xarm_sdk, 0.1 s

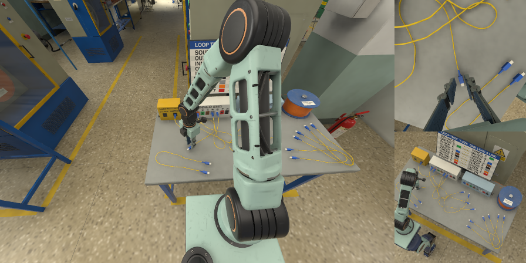R 415 147 45, 0 1 -100, -77 -63 0, 27. Base. Camera -5 131 701, 61 -3 -79, -5 -100 0
arm.set_servo_cartesian([415.0, 146.5, 44.7, -179.8, 0.3, -50.6])
arm.set_gripper_position(166)
base.move(0.0, 0.0, 0.0)

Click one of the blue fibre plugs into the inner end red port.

arm.set_servo_cartesian([413.9, 145.8, 24.8, -179.7, 0.2, -50.3])
